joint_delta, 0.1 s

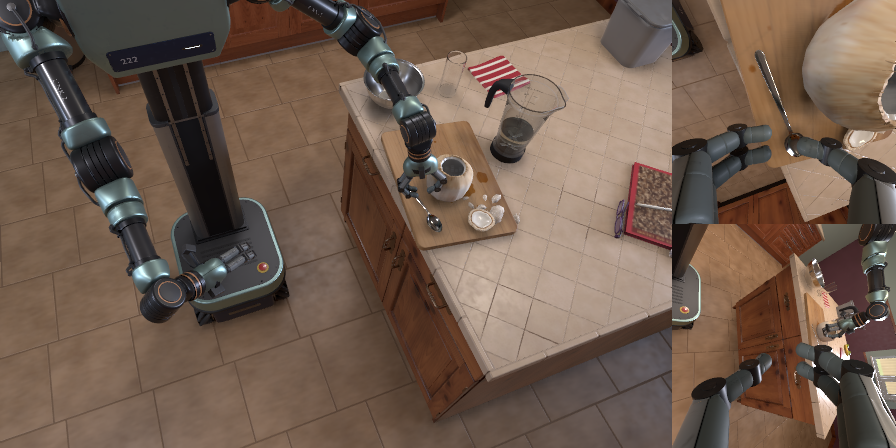R joints 48 -10 33 49 -105 -88, 526 40 194, -45 74 -51, 8 59 80, 26, tips 0 -22 146, 12 21 146, -12 21 146. L joints -5 51 87 43 -70 -110, 441 562 91, 20 15 -97, 30 93 21, 24, tips 0 21 130, 12 -20 131, -12 -20 131. Torso joints 922. Camera 1090 21 1234, -48 21 -85, 35 94 3

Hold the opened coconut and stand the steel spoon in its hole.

R500500499500500499501t500499500i500500501m500500501 L537448433462519453500t500499500i500500500m500500500
